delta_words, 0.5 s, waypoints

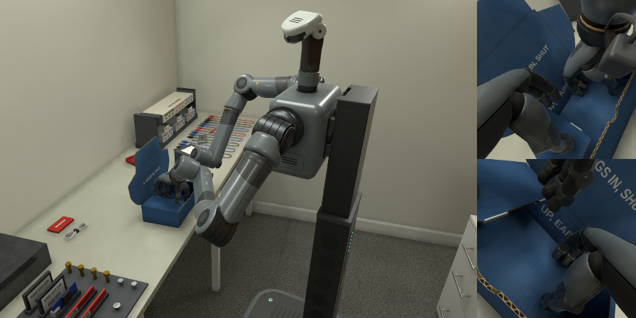R -243 847 1317, 1 100 0, -100 1 3, 56, tips 15 12 123, 27 87 124, 6 83 124, -16 87 121. L -248 767 1216, -9 99 10, 70 14 -70, 60, tips 18 -9 124, 27 -86 125, 6 -86 124, -16 -86 121. Base. Camera 865, 1 45 90, 100 -2 0

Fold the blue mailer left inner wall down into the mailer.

R right 5 down 18 away 1 tipright 1 open 4t502497501i500499500m500503501r500500500 L right 6 down 6 near 7 tipnear 5 ccw 6 tipright 6 open 4t500503499i500499500m500500500r500500500 B500500500
